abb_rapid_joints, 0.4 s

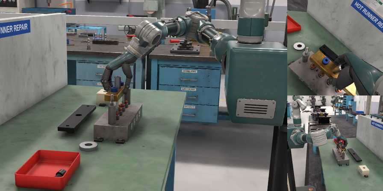R joints 120 59 -109 129 75 -64 66, 472 -115 132, -2 8 -100, 98 19 -1, 38, tips 16 20 124, 22 75 125, 3 72 125, -12 69 122, -28 70 109. Torso joints 574. Base. Camera 172 1201 450, 15 -96 -24, -99 -16 2
MoveAbsJ [119.8,59.2,-109.0,129.0,75.1,-63.9,65.5], vmax, fine, tool0;
g_MoveTo 37.9;
Set_thumb [15.8,20.4,124.2];
Set_index [21.7,74.5,125.2];
Set_middle [3.4,71.9,124.6];
Set_ring [-12.3,69.1,121.6];
Set_little [-27.7,69.8,109.4];
Set_torso [573.6];
Set_base [0.0,0.0,0.0];

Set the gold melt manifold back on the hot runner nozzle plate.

MoveAbsJ [119.9,59.7,-109.6,131.3,73.3,-64.5,67.9], vmax, fine, tool0;
g_MoveTo 22.9;
Set_thumb [20.5,67.3,102.7];
Set_index [20.5,45.8,116.0];
Set_middle [4.0,58.3,119.8];
Set_ring [-11.8,62.3,119.8];
Set_little [-27.6,69.6,109.4];
